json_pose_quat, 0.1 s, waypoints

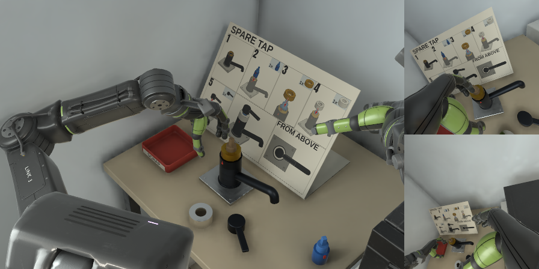R 457 65 492, -17 82 -55, 97 5 -22, 96, tips 15 -12 123, 21 106 124, 4 106 125, -13 107 122, -28 104 102. L 440 397 191, 6 -19 -98, -94 -34 1, 60, tips 16 -9 124, 24 -84 125, 6 -85 125, -10 -40 66, -21 -39 60. Base. Camera -17 -296 983, 39 62 -68, 84 -54 -1
{"right": {"position": [0.457, 0.065, 0.492], "rotation": [0.406, -0.641, -0.601, -0.249], "gripper": 0.096, "thumb": [0.015, -0.012, 0.123], "index": [0.021, 0.106, 0.124], "middle": [0.004, 0.106, 0.125], "ring": [-0.013, 0.107, 0.122], "little": [-0.028, 0.104, 0.102]}, "left": {"position": [0.440, 0.397, 0.191], "rotation": [0.060, 0.815, -0.570, 0.079], "gripper": 0.060, "thumb": [0.016, -0.009, 0.124], "index": [0.024, -0.084, 0.125], "middle": [0.006, -0.085, 0.125], "ring": [-0.010, -0.040, 0.066], "little": [-0.021, -0.039, 0.060]}, "base": [0.000, 0.000, 0.000]}

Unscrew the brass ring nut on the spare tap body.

{"right": {"rotation": [0.406, -0.641, -0.602, -0.250]}, "left": {"position": [0.451, 0.400, 0.193], "rotation": [0.049, 0.771, -0.632, 0.061], "gripper": 0.061, "index": [0.024, -0.085, 0.125], "little": [-0.021, -0.040, 0.058]}, "base": [0.000, 0.001, 0.000]}
